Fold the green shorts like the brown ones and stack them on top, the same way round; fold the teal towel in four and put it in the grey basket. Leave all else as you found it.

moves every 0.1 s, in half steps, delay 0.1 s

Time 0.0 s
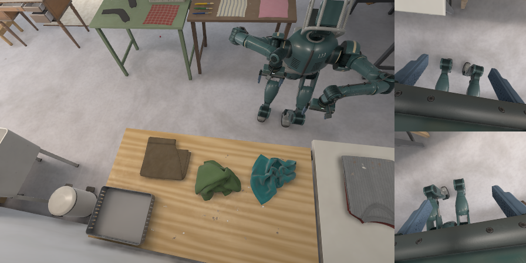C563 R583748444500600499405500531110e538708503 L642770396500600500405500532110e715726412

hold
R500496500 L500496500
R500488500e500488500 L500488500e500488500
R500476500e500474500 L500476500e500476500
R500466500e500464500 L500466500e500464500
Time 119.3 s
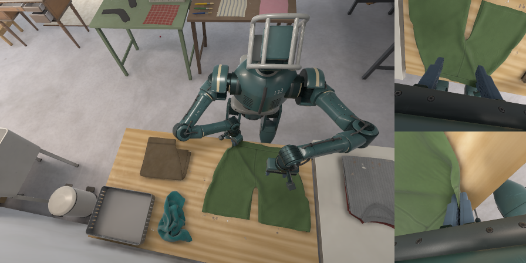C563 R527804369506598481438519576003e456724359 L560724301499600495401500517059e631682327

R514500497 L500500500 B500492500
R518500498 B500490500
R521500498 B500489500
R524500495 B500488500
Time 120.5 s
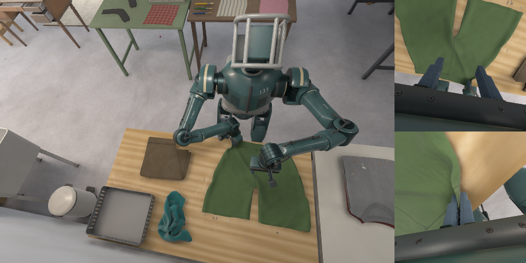C563 R527804369507598481438519576003e456730354 L544724304499600495401500517059e615682330

R527502495 B500486500
R525502497 B500487500
R525500497 B500487500
R523500497 B500488500
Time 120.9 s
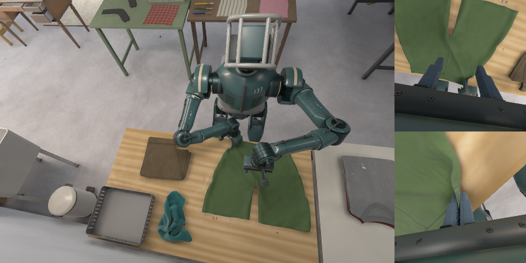C563 R527804369507598481438519576003e456731353 L538724305499600495401500517059e609682331

R517502497 B500490500
R514502497 B500492500
R511500497 B500494500
R507500499 B500496500
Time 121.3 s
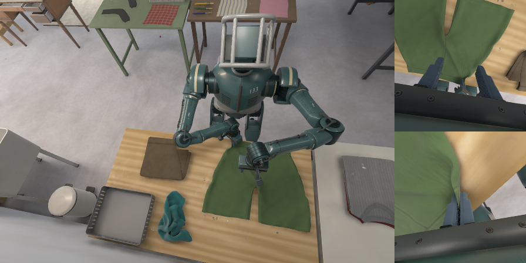C563 R527804369507598481438519576003e455732353 L533724306499600495401500517059e605682331

R506502500 B500498500
hold
R500500500
hold
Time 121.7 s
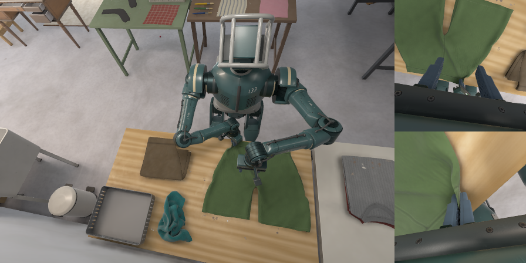C563 R527804369507598481438519576003e455733353 L532724306499600495401500517059e603682332

hold
R500500500 L489510497496502501500
L473520493492506503500
L457534492486510503500
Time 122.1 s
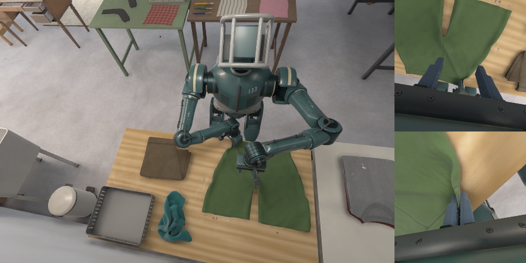C563 R527804369507598481438519576003e455732353 L531726306499600492402500518059e603683331

L448542488480512506500
L440552484477514509500
L438558481476516507500
L436562479475516506500
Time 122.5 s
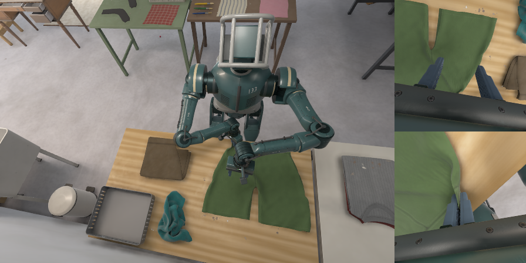C563 R527804369507598481438519576003e455732353 L519736303492597478404499528059e598687329

L435562478475516509500e466526492
L439564477475518509500e467528493
L443562475475518509500e469530495
L445566474475516509500
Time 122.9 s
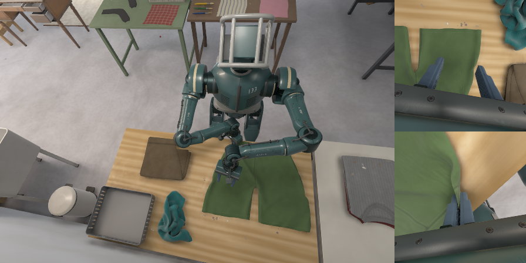C563 R527804369507598481438519576003e455732353 L505750298483591462408500540059e590693328

L446566472475516509500
L449566472479514507500
L447568471484510504500
L447570468492504503500
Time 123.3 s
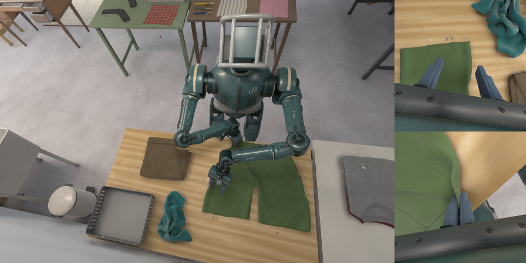C563 R527804369507598481438519576003e455733353 L493764293473582450413502550059e582702327

L449570467e436544511
L453570465
L454572464
L459576462
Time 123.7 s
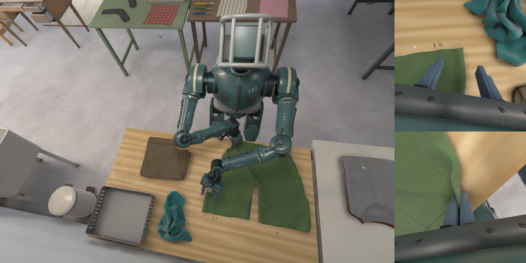C563 R527804369507598481438519576003e455732353 L481780286472581449414503551059e569712329

L464576465
L474572469
L481566473
L490554482497500500500
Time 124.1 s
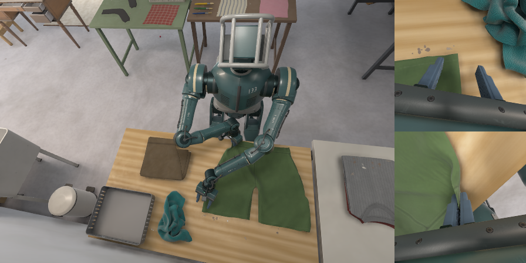C563 R527804369507598481438519576003e455732353 L474796279472581449414503551059e555725337

L496538487
L500520492
hold
hold
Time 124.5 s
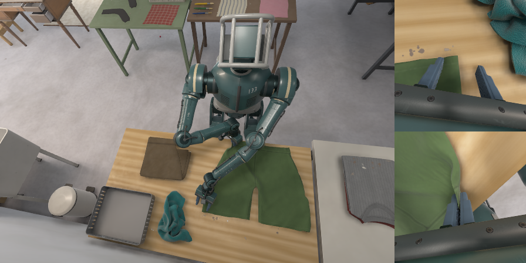C563 R527804369507598481438519576003e455732353 L473803277472581448414503551059e547732344

L501502499
L501504499
L500508500
L500510500
L499510501
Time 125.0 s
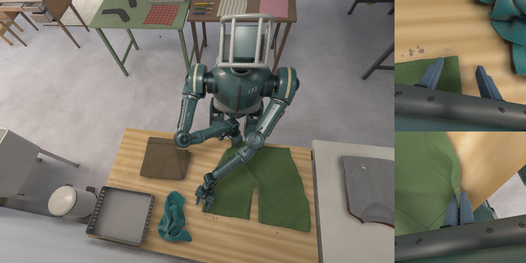C563 R527804369507598481438519576003e455732353 L473804277472581448414503551059e546732345

L500508500
L499506501
L497506500
L499508501e495520514
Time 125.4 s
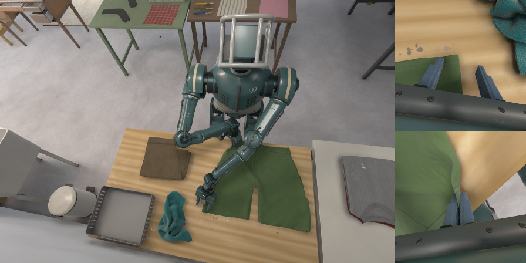C563 R527804369507598481438519576003e455732353 L473806277472581448414503551059e544733347

L501508501e503520508
L506504497e503508503
L501500499500500500500
L500500500
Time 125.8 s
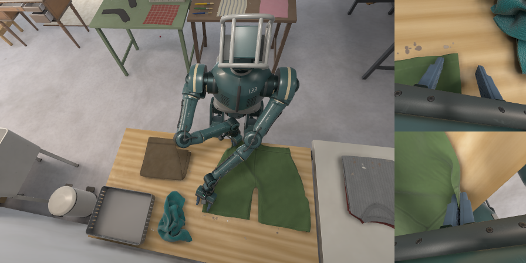C563 R527804369507598481438519576003e455732353 L473807277472581448414503551059e544736349

hold
hold
L500500500
L501502501497500503500
L501506504494500503500
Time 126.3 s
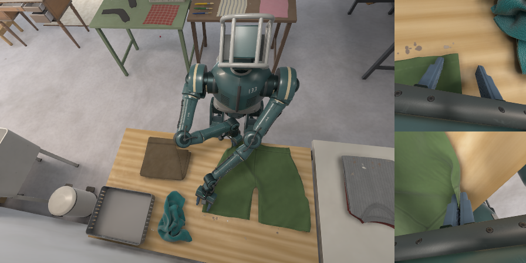C563 R527804369507598481438519576003e455732353 L473807277472581448414503551059e544736349

L503508506494500503500
L503508506496500504500
L501508504497500503500
hold
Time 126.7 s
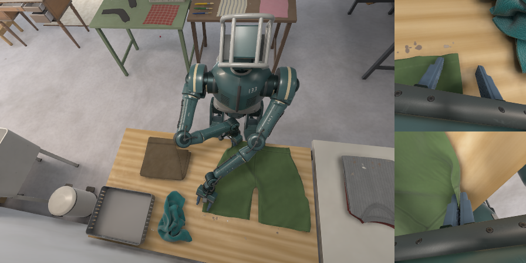C563 R527804369507598481438519576003e455732353 L473807278470577444414503551059e549738346

L501506504
hold
hold
hold
